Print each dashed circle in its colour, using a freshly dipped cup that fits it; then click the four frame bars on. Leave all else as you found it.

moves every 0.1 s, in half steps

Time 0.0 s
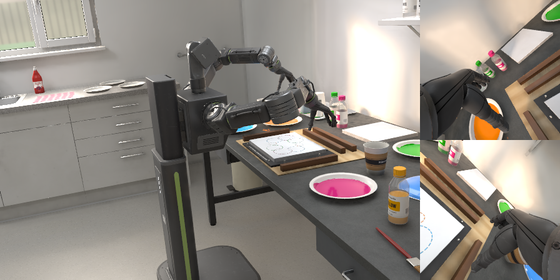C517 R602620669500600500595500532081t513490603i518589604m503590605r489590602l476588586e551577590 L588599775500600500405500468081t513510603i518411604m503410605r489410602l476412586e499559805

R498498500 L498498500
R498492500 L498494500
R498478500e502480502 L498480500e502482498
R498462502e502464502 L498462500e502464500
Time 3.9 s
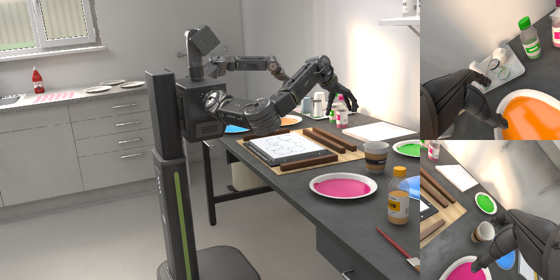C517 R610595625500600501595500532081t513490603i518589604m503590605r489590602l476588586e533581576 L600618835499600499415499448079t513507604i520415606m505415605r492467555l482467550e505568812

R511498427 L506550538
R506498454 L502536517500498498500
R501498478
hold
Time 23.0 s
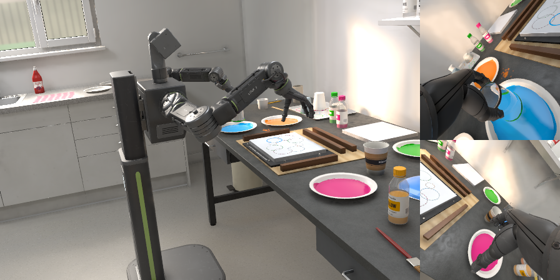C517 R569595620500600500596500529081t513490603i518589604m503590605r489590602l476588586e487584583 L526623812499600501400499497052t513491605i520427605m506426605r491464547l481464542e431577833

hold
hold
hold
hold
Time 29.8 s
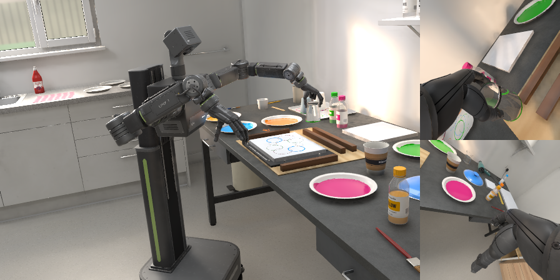C517 R510595576500600500593500464081t513490603i518589604m503590605r489590602l476588586e420584593 L620623782499600501400499505052t513491605i520427605m506426605r491464547l481464542e534576822

B492567527
B493565527
B493562526
B494557523
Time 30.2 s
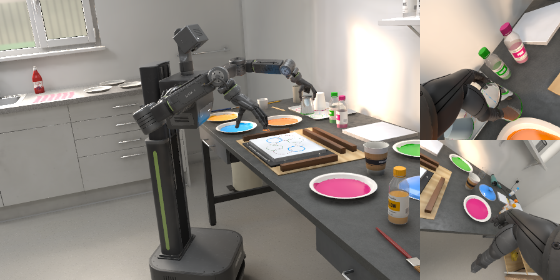C517 R529595609500600500596500471081t513490603i518589604m503590605r489590602l476588586e438584619 L621623823499600501400499497052t513491605i520427605m506426605r491464547l481464542e533576856

B494550520
B495543517
B496535514
B498525510
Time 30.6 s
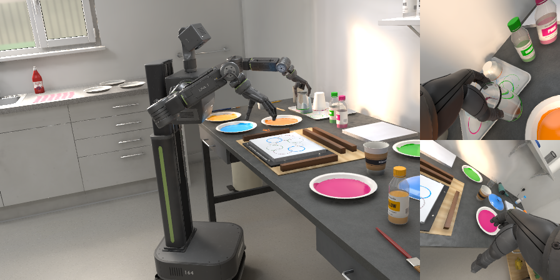C517 R539594630500600500597500476081t513490603i518589604m503590605r489590602l476588586e448584638 L621623849499600501400499492052t513491605i520427605m506426605r491464547l481464542e531576880

B499514506
hold
hold
hold
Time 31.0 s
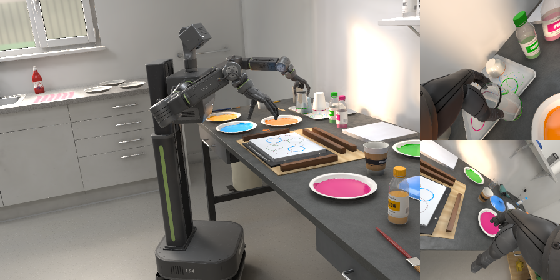C517 R540595632500600500597500477081t513490603i518589604m503590605r489590602l476588586e450584641 L621623851499600501400499492052t513491605i520427605m506426605r491464547l481464542e530576884

hold
hold
L511498500
L523498494498500501500
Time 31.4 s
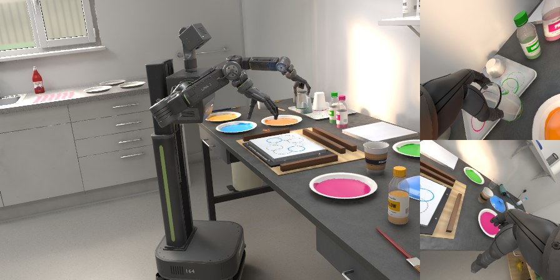C517 R540595633500600500597500477081t513490603i518589604m503590605r489590602l476588586e450584641 L622623851499600501400499491052t513491605i520427605m506426605r491464547l481464542e530576883

L548498485
L567498481
L581500478
L581506478
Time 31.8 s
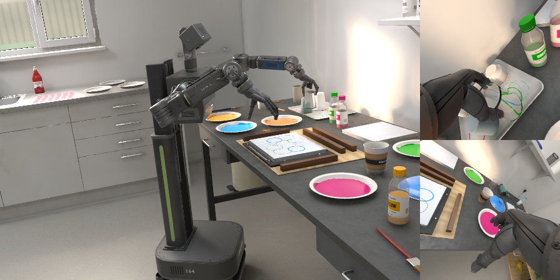C517 R540595632500600500597500477081t513490603i518589604m503590605r489590602l476588586e450584641 L634623848498600500400498492052t513491605i520427605m506426605r491464547l481464542e539574876

L562524483
L538544489
L518556496e522514478
L506558500
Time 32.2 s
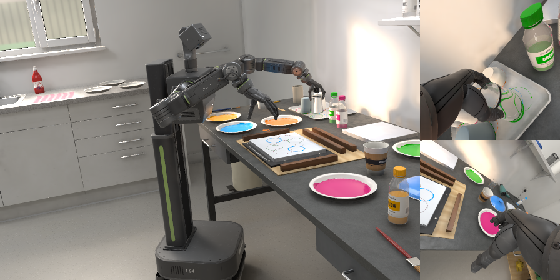C517 R540595632500600500597500477081t513490603i518589604m503590605r489590602l476588586e450584641 L641631846498600500400498492052t513491605i520427605m506426605r491464547l481464542e547576869

L500546500
L498530501
L498514501
hold
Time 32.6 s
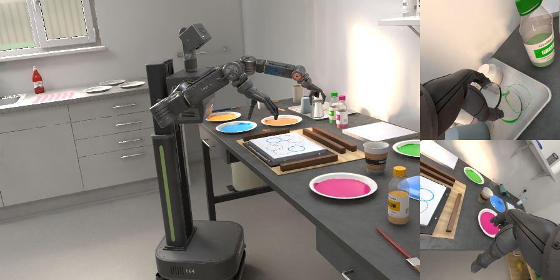C517 R540595632500600500597500477081t513490603i518589604m503590605r489590602l476588586e450584641 L641637846499600500400499491052t513491605i520427605m506426605r491464547l481464542e548578868

hold
hold
hold
L498502501t501479497i499510500m499511499
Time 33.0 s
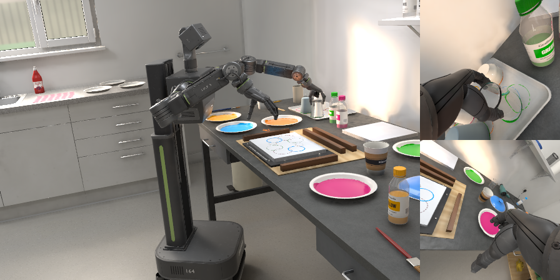C517 R540595632500600500597500477081t513490603i518589604m503590605r489590602l476588586e450584641 L641637846499600500400499491053t513491605i520427605m506426605r491464547l481464542e548578868

L498502501502500499500t500499500i500501500m500501500
Lt500501500i500499500m500499500
L498500501t500501500i500498500m501498500
L498486501500502500500t500501500i500498500m500498500
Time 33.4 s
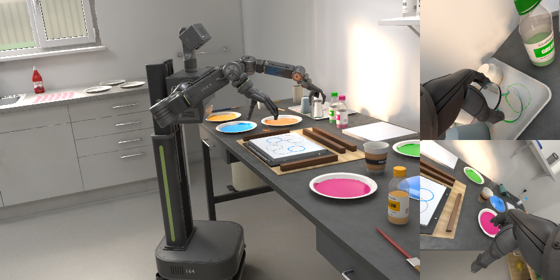C517 R540595632500600500597500477081t513490603i518589604m503590605r489590602l476588586e450584641 L641637846499600501400499492058t513495604i520425605m506424605r491464547l481464542e548578868

L497468503t500501500i500497500m500497500
L494446513499508498500t500509499i500492500m500492500r500500502l500501503
L487436528499512498500t500513499i500488499m500488500r500501503l500501502
L474446558500518500500t500511500i500490499m500490500r500502506l501502505
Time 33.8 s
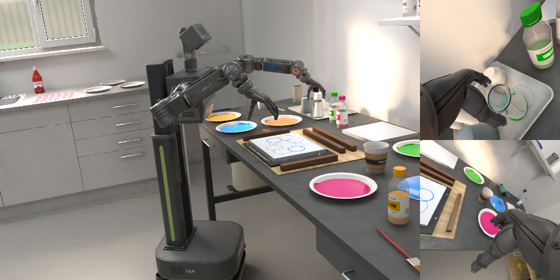C517 R540595632500600500597500477081t513490603i518589604m503590605r489590602l476588586e450584641 L640628849500600501400500497078t513505604i520414605m506414605r491465549l481465545e546576870

L463466587498522501500t500505500i499496499m500496500r500501503l500501502
L457484608498526501500i499501500m500501500l501502503
L457492613497526499500i500503501m500503500r500500502l501501502
L467500594499522498500t500499500i500501500l501501502
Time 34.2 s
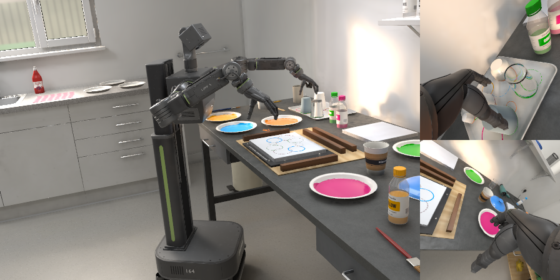C517 R540595632500600500597500477081t513490603i518589604m503590605r489590602l476588586e450584641 L633625867500600500401500512080t513507604i520416606m506414605r492466553l482468548e537578879

L481510572499516498500e484506514
L498520543r500500502l500500501
L509526525
L510520509
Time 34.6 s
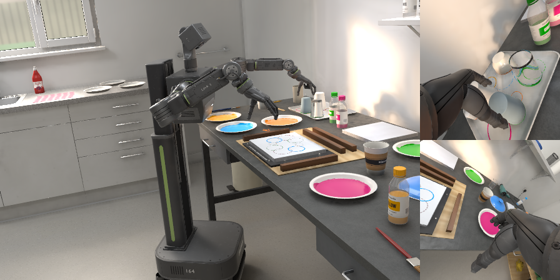C517 R540595632500600500597500477081t513490603i518589604m503590605r489590602l476588586e450584641 L633629874500600499401500517077t513506604i519419607m506414605r492466555l482468549e535579880

Lr500500501l500499501
hold
L498498501
hold
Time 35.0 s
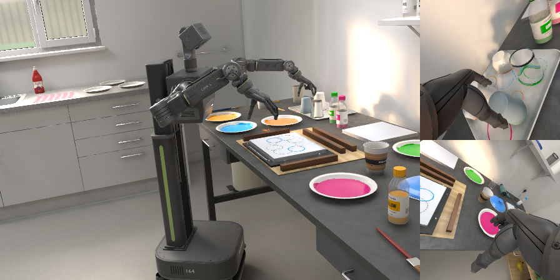C517 R540595632500600500597500477081t513490603i518589604m503590605r489590602l476588586e450584641 L633629875500600500401500517077t513506604i519419607m506414605r492466556l482467550e536580880

hold
hold
hold
L497498499
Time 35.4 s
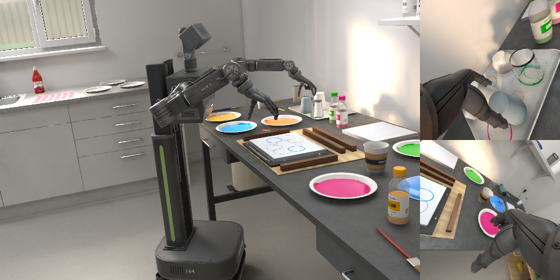C517 R540595632500600500597500477081t513490603i518589604m503590605r489590602l476588586e450584641 L633629875500600500401500517077t513506604i519419607m506414605r492466556l482467550e536580880

hold
hold
L495510504t500494500i501499499m500505500
L494524506503500501500i501499499
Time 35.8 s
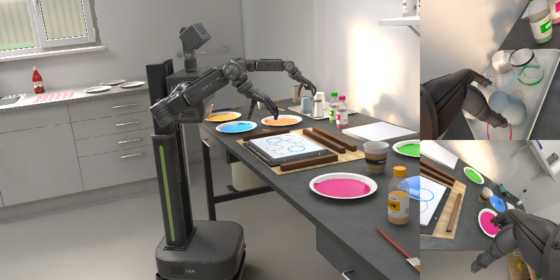C517 R540595632500600500597500477081t513490603i518589604m503590605r489590602l476588586e450584641 L633630875500600500401500517072t513503604i520420607m506417605r492466556l482467550e536580880

L494538506t500494500i500498499m500505500
L495540504t500494500i500497498m500505500
L496534501t500494500i500497498m500505500
L498522501t500494500i500496498m500505500
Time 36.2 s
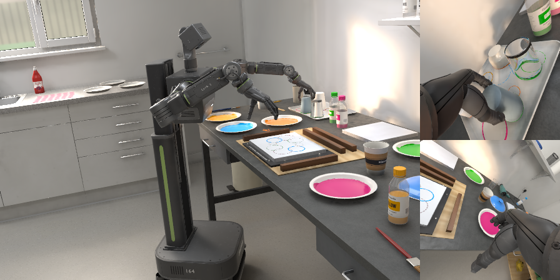C517 R540595632500600500597500477081t513490603i518589604m503590605r489590602l476588586e450584641 L633637876500600501401500517061t513496604i519421607m506423605r492466556l482467550e536582880

Lt500494500i500492498m500505500
Lt500495500m500505500
L498500501t500495500m500505500
Lt500499500m500501500
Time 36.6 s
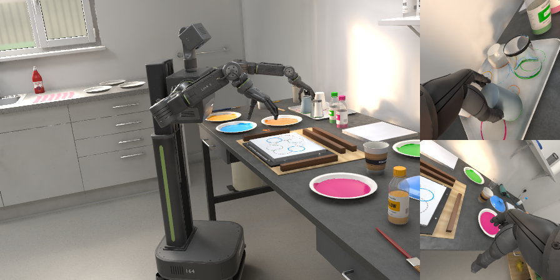C517 R540595632500600500597500477081t513490603i518589604m503590605r489590602l476588586e450584641 L633638876500600501401500517059t513492604i520413605m506427605r492466556l482467550e537582880

Lt500493500i500503501m500503500r500500499l500500499
Lt500486499i500507502m500506499r500500497l500500498
Lt500483498i500508502m500508499l501500498
Lt500485498m500509498l501500498
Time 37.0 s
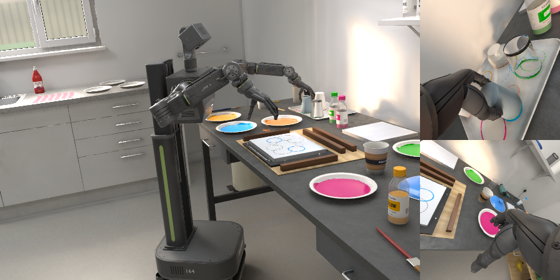C517 R540595632500600500597500477081t513490603i518589604m503590605r489590602l476588586e450584641 L633638876500600501401500517052t513488604i519420607m506425605r492466553l482467548e537582880

Li500504500m499512498r500500498l501500498
L498496501t500487498i500503500m499514498r500500498
L498486501r500500498l500500498
L498470501500498500500t500486498i500502500m500514498r500500498l500500498
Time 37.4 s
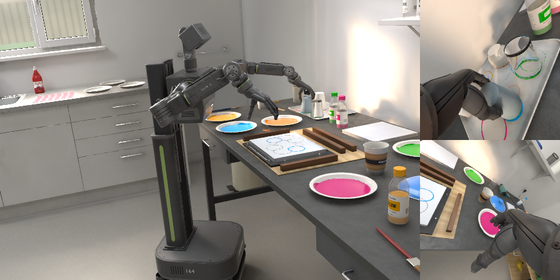C517 R540595632500600500597500477081t513490603i518589604m503590605r489590602l476588586e450584641 L633637876500600501401500517050t514488604i519423607m504426605r492466551l482467546e536582880

L497444499500496500500
L497420499500496500500m501514498r500500498l500500498
L500398500500494500500
L503386503500492500500
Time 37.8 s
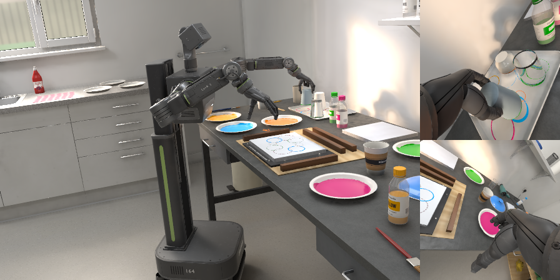C517 R540595632500600500597500477081t513490603i518589604m503590605r489590602l476588586e450584641 L633623876500600501401500514050t514488604i520424607m505426605r492466549l482467544e536579880

L510380503500490500500t499485498r500499499l500499499e515458482
L512382504500486500500e521454476
L517388505500482500500e525454468
L517398507500480500500e527456463
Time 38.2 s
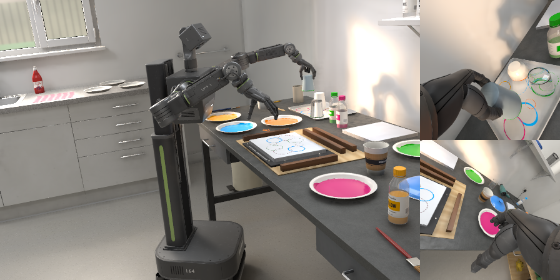C517 R540595632500600500597500477081t513490603i518589604m503590605r489590602l476588586e450584641 L635603877500600500400500505050t513488605i520424607m505426605r492465548l482466543e538572877

L515422505500482500500r500499499l500499499
L510444505500486500500
L503470503
hold
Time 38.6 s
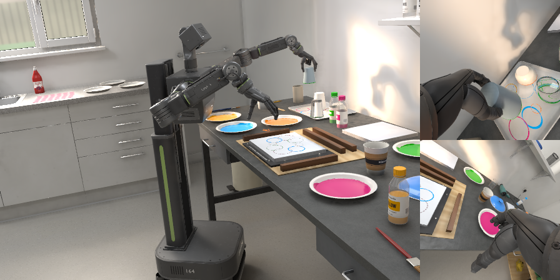C517 R540595632500600500597500477081t513490603i518589604m503590605r489590602l476588586e450584641 L637594877499600500400499497050t513488605i520424607m505426605r492465547l482465542e542566872

hold
hold
B500499499
B504494495
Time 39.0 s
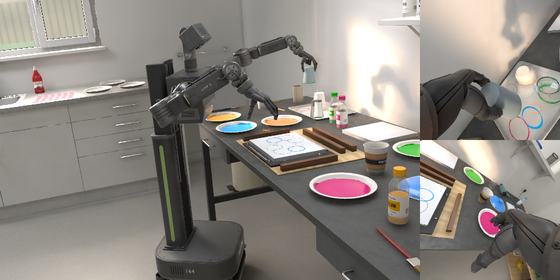C517 R540595632500600500597500476081t513490603i518589604m503590605r489590602l476588586e450584641 L638594877499600500400499497050t513488605i520424607m505426605r492465547l482465542e542566872

B512484487
L500498494502500499500 B520473477
B526464469
B531456462
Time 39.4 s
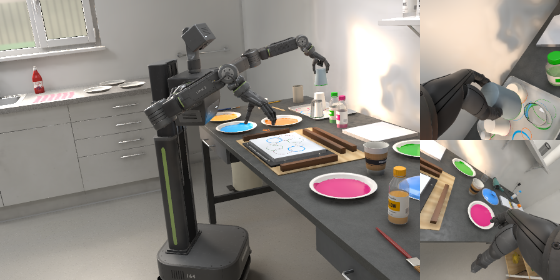C517 R535595612500600500595500469081t513490603i518589604m503590605r489590602l476588586e447584630 L651594848500600501400500505050t513488605i520424607m505426605r492465547l482465542e553566854

B534451459
B535450458
B534452459
B531457462
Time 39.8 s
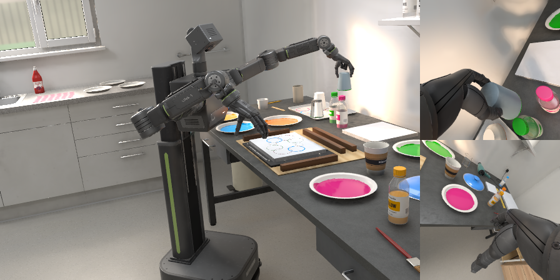C517 R523595578500600500590500457081t513490603i518589604m503590605r489590602l476588586e438584608 L668594799500600501402500518050t513488605i520424607m505426605r492465547l482465542e572566818

B526463468
B520472476
B513483485
B506493493
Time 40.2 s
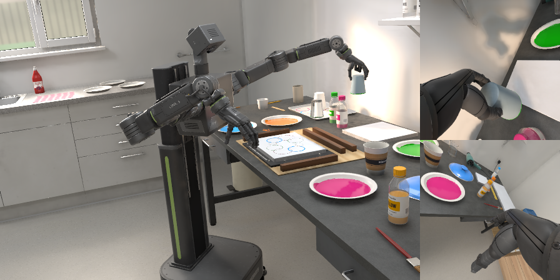C517 R515595562500600501588500452081t513490603i518589604m503590605r489590602l476588586e431584596 L674593772500600501403500524050t513488605i520424607m505426605r492465547l482465542e580566795

L500502510497500499500 B507494493
B515488486
B527479477
B536471469
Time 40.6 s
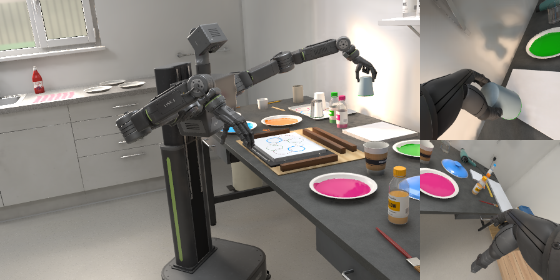C517 R511594553500600499585500447081t513490603i518589604m503590605r489590602l476588586e429584590 L681594755500600500404500529050t513488605i520424607m505426605r492465547l482465542e587567782

B543466463
B546463459
B547462458
B545463460
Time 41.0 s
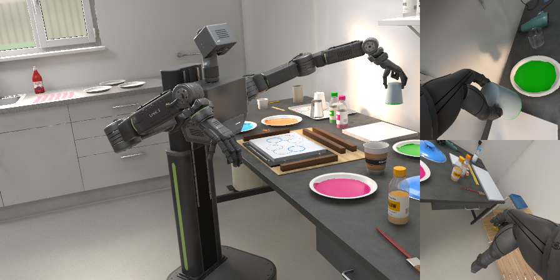C517 R500595524500600500578500437081t513490603i518589604m503590605r489590602l476588586e423584573 L693594703500600500409500540050t513488605i520424607m505426605r492465547l482465542e602567745

B541467464
B534473470
B525480477
B514488487
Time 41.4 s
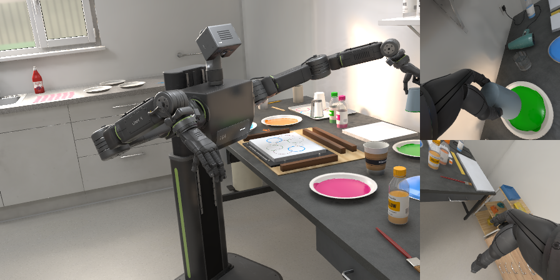C517 R489595506500600501572500431081t513490603i518589604m503590605r489590602l476588586e416584560 L697594668500600501412500548050t513488605i520424607m505426605r492465547l482465542e611566715

hold
hold
hold
hold
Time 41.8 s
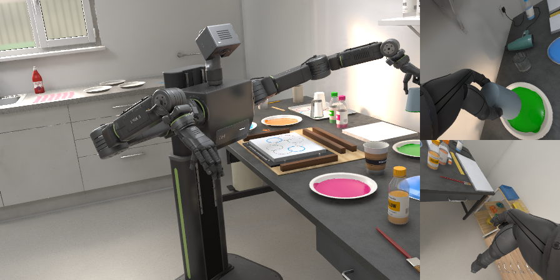C517 R489594507500600500572500431081t513490603i518589604m503590605r489590602l476588586e416584559 L697593669500600500412500548050t513488605i520424607m505426605r492465547l482465542e611567713

hold
hold
hold
hold
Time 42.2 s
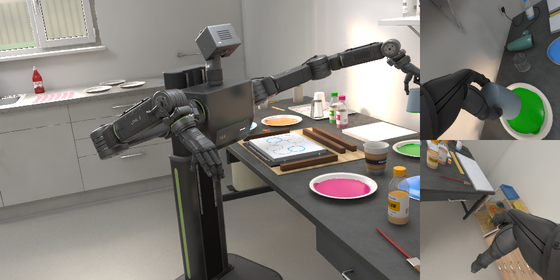C517 R489595506500600500572500431081t513490603i518589604m503590605r489590602l476588586e416584559 L697594668500600500412500548050t513488605i520424607m505426605r492465547l482465542e612567712

hold
hold
hold
L499510502
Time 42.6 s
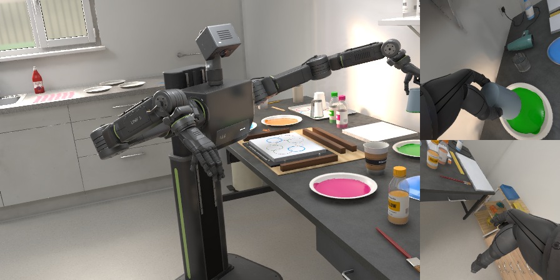C517 R489595506500600500572500431081t513490603i518589604m503590605r489590602l476588586e416584559 L697594668500600500412500548050t513488605i520424607m505426605r492465547l482465542e612567712

L499524502
L499550502
L500572500
L500592500
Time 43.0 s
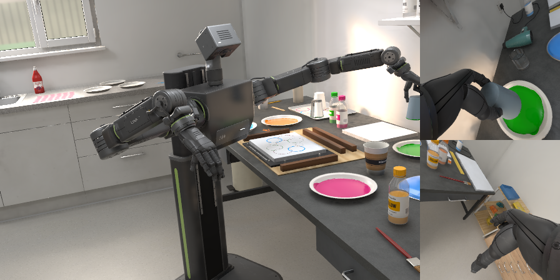C517 R489595506500600500572500431081t513490603i518589604m503590605r489590602l476588586e416584559 L697603668500600500412500548050t513488605i520424607m505426605r492465547l482465542e612570714

L500606500
L500612500
L500612500e503534503
L500606500e501530498
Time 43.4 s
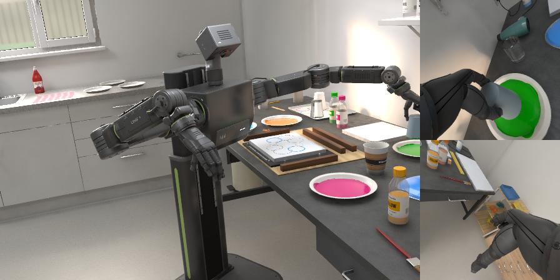C517 R489595506500600500572500431081t513490603i518589604m503590605r489590602l476588586e416584559 L698623668500600500412500548050t513488605i520424607m505426605r492465547l482465542e612577716

L499594502
L497572500
L496550502
L497534500
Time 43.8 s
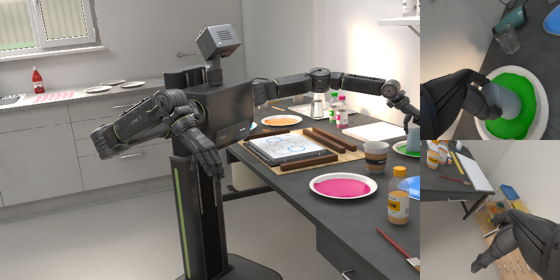C517 R489595506500600500572500431081t513490603i518589604m503590605r489590602l476588586e416584559 L697636668500600500412500548050t513488605i520424607m505426605r492465547l482465542e613581716

L499526502
L499514502
hold
L499488502
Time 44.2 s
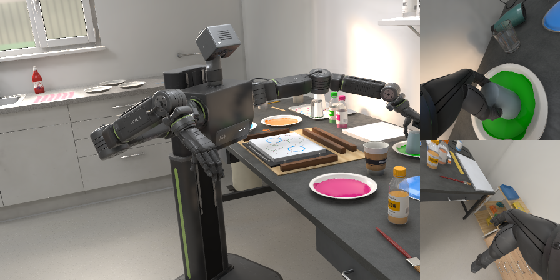C517 R489595506500600500572500431081t513490603i518589604m503590605r489590602l476588586e416584559 L697638668500600500412500548050t513488605i520424607m505426605r492465547l482465542e613582715

L499474502
L497448500500504500500
L490430499500506500500
L470432495500510500500
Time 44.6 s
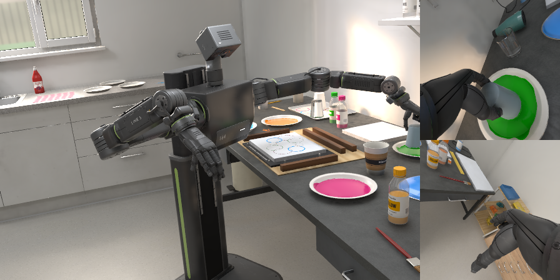C517 R489595506500600500572500431081t513490603i518589604m503590605r489590602l476588586e416584559 L697630668500600500413500550050t513488605i520424607m505426605r492465547l482465542e613580716

L447448489500512500500
L419470481500516500500
L397486476500520500500e467496569
L383496474499522502500
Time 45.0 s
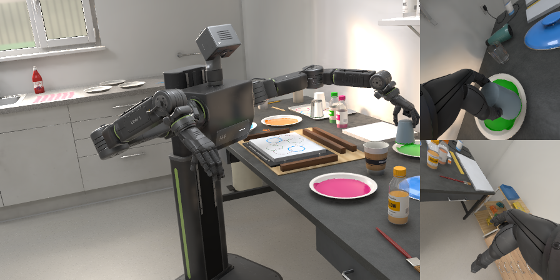C517 R489595506500600500572500431081t513490603i518589604m503590605r489590602l476588586e416584559 L683624664501600501419501558050t513488605i520424607m506426605r492465547l482465542e609579726

L377498472499522502500
L374500472499522502500
L377500472499522502500
L383500474500522503500
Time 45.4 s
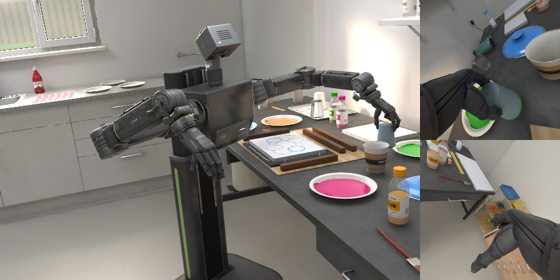C517 R489595506500600500572500431081t513490603i518589604m503590605r489590602l476588586e416584559 L662624659501600500427501568050t513488605i520424607m506426605r492465547l482465542e603581737

L394500476500520503500
L416500481500516503500
L442500488499512502500
L467500493
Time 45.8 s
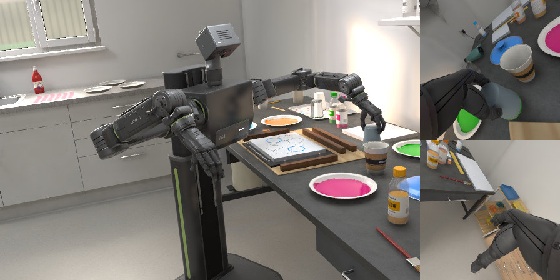C517 R489595506500600500572500431081t513490603i518589604m503590605r489590602l476588586e416584559 L648624656501600500434501575050t513488605i520424607m506426605r492465547l482465542e600583741

hold
hold
hold
hold
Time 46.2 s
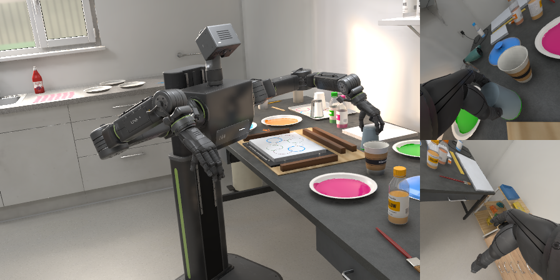C517 R489595506500600500572500431081t513490603i518589604m503590605r489590602l476588586e416584559 L647624656501600500434501575050t513488605i520424607m506426605r492465547l482465542e599583741

B498498503
B494494513
B488487528
L495496503500500500500 B481479542
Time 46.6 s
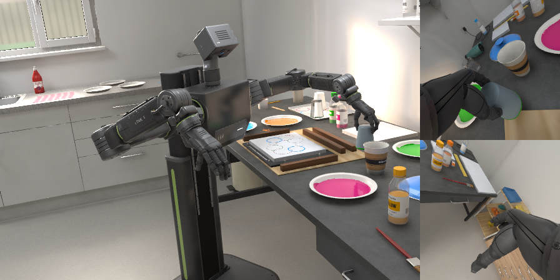C517 R494595506500600500576500435081t513490603i518589604m503590605r489590602l476588586e417584556 L643625665500600500430500571050t513488605i520424607m506426605r492465547l482465542e592583746

B476473553
L493494499 B472469562
B470466569
B469464572
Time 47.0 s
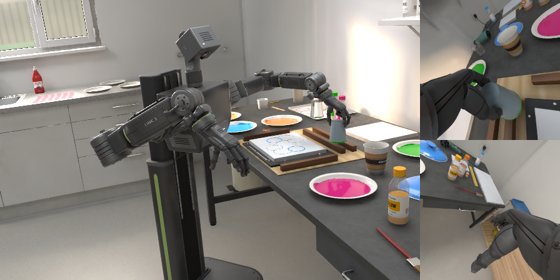C517 R506595508500600500587500451081t513490603i518589604m503590605r489590602l476588586e421584543 L621624692500600500418500557050t513488605i520424607m506426605r492465547l482465542e559583761

B469464572
B471465569
B473469562
B477474553
